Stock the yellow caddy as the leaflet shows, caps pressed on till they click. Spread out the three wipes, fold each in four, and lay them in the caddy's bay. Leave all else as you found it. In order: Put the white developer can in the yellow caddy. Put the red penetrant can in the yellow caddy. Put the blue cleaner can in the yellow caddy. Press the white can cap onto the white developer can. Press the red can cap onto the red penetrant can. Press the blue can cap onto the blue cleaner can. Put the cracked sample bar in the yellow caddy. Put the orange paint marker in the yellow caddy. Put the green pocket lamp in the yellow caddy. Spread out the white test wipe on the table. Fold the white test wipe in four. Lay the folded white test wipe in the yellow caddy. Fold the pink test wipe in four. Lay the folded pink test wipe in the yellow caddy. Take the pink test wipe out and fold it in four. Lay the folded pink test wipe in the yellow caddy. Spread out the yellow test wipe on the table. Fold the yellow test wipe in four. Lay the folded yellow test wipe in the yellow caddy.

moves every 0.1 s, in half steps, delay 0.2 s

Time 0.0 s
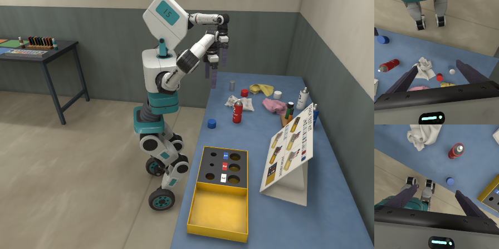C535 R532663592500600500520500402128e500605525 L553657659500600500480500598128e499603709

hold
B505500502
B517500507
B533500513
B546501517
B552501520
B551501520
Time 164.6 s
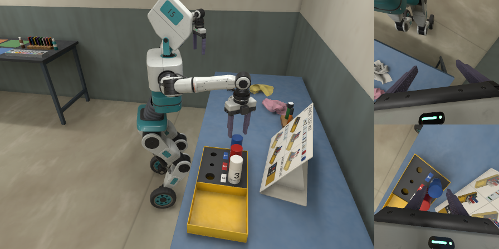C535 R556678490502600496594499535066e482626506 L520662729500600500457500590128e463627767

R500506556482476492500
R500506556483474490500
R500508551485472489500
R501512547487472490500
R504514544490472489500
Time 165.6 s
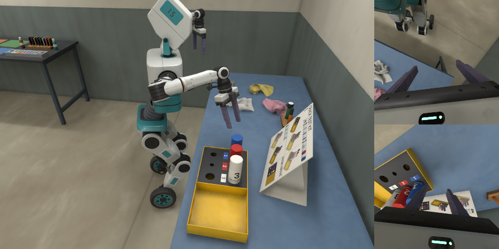C535 R558684517532592478564496577066e467631503 L520662729500600500457500590128e463627767

R506514541491472488500
R506514541491472488500
R506514541494470487500
R505514542494470487500
R506512545493472489500
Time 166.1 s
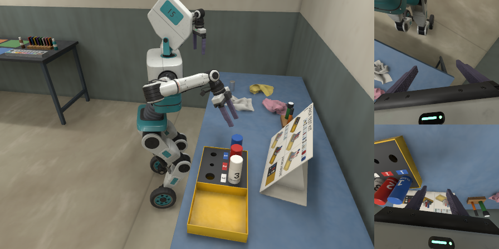C535 R560688528549585482540497592066e461632504 L520662729500600500457500590128e463627767

R508512546493474489500
R511510553495476493500
R515506562498476496504
R521504568499478502500
R521504570498482503506
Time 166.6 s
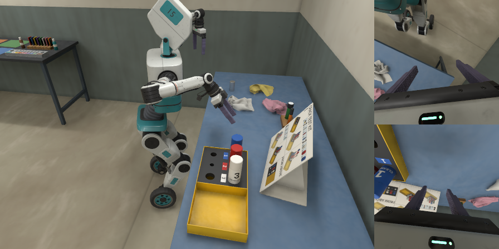C535 R562690542559580491516500599066e462634503 L520662729500600500457500590128e463627767

R519502562500486504500
R517502554500488504500
R516502549500488504500e618644511
R517502554501488505500e626640539
R521500568500486504504e619598551
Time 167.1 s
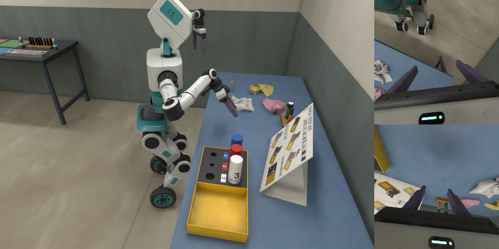C535 R567691558557582498502501600072e490661500 L520662729500600500457500590128e463627767

R523502576499484506500e603546553
R523500580497482505500e587510549
R522500578499482506500e573492545
R521500575500482504504e558484539
R523500576500482504500e554478538
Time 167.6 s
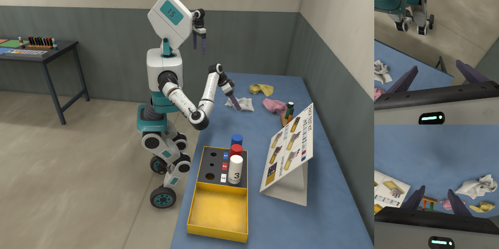C535 R573691578551586506486502599076e517673514 L520662729500600500457500590128e463627767

R523500576501482505500e550474541
R523502576501482505500e546478541
R521502575501482505504e541478540
R519500574501484505500e541482545
R519500574500484504500
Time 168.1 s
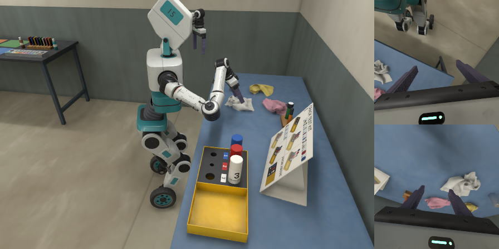C535 R579691599545588513469501595084e531667526 L520662729500600500457500590128e463627767

R516500572500484504500
R512500567500486504500
R504500560501488503500
R499500557499490502500
R497500556499492502500
